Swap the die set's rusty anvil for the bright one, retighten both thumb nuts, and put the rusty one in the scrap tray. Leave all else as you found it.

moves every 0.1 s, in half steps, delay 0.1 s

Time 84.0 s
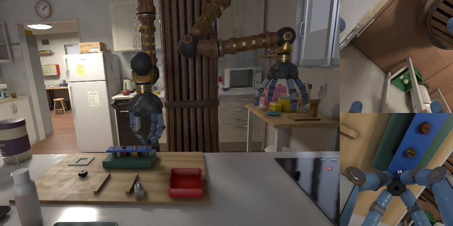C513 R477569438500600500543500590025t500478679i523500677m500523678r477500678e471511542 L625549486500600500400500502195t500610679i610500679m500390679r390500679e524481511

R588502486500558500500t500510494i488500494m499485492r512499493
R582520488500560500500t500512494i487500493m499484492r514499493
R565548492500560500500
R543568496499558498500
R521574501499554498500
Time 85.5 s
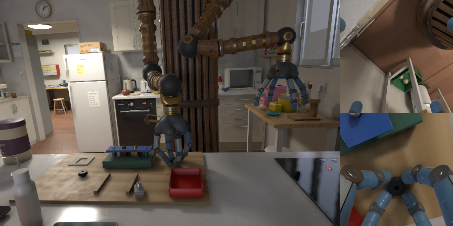C513 R499590434500600500595500532031t500475678i526500677m500526678r475500677e474510535 L625549486500600500400500502195t500610679i610500679m500390679r390500679e524481511

R501492502500502500500r496500501
R501476502500504500500t500499500
R497454503500512500500t500496501i505500501m500505501r495500501
R488426504500534500500t500490501i511500501m500510501r489500501
R474414506500556500500t500485500i515500500m500515500r485500500
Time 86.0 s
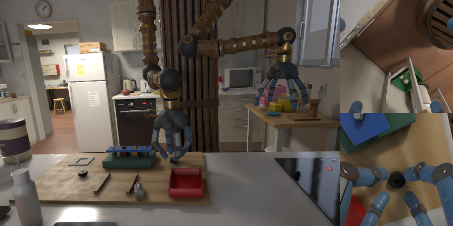C513 R499582434500600500597500524046t500467679i532500679m500533679r468500679e474510536 L625549486500600500400500502195t500610679i610500679m500390679r390500679e524481511

R443428509500566500500t500485500i516500500m500516500r484500500
R416454514503568500500
R397478516503568500500
R393494517501566502500
R393500517500566500500
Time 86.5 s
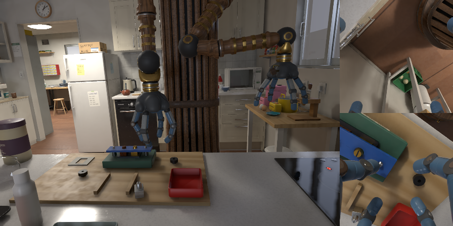C513 R479569437500600500593500463080t500450679i550500679m500550679r450500679e472511540 L625549486500600500400500502195t500610679i610500679m500390679r390500679e524481511

R397500516500564500500
R416498514501554502500
R439498510501538502500
R471500505501518502500
R493500503
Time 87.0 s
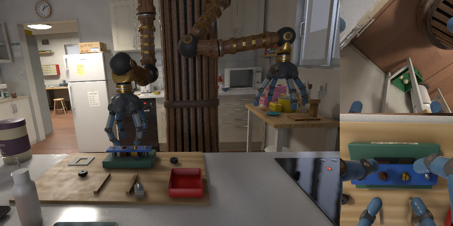C513 R456569440501600500565500424081t500450679i550500679m500550679r450500679e469511543 L625549486500600500400500502195t500610679i610500679m500390679r390500679e524481511

hold
hold
R504512502
R503528503
R501536502
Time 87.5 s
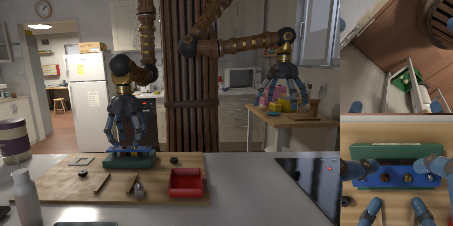C513 R456571440500600501565500424081t500450679i550500679m500550679r450500679e469511543 L625549486500600500400500502195t500610679i610500679m500390679r390500679e524481511

R501534502t500504500i497500500m500496500r503500500
R503526503t500509500i492500500m500491500r509500500
R503518503t500502500i499500500m500498500r502500500
Rt500505498i493500498m500493498r507500498
Rt500508497i489500496m500488496r511500496
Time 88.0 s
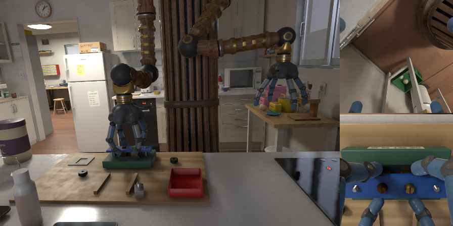C513 R456579440500600501565500424070t500455679i546500679m500545679r455500679e469511543 L625549486500600500400500502195t500610679i610500679m500390679r390500679e524481511

R501498502t500510497i486500496m500486496r513500496
Ri490501498
Rm502491497r509498497
R501488502i492503498r509497498
R501478502r509496497
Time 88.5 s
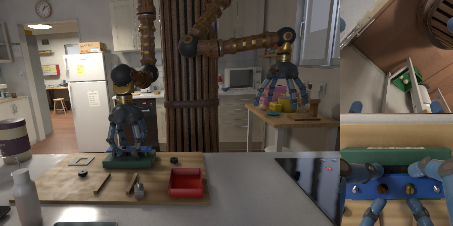C513 R456579440500600501565500424061t500459678i540498678m499540678r459502677e469511543 L625549486500600500400500502195t500610679i610500679m500390679r390500679e524481511

R500470500
R500466490
R496470457
R494480423
R493488405i492504497m504492497r508495497
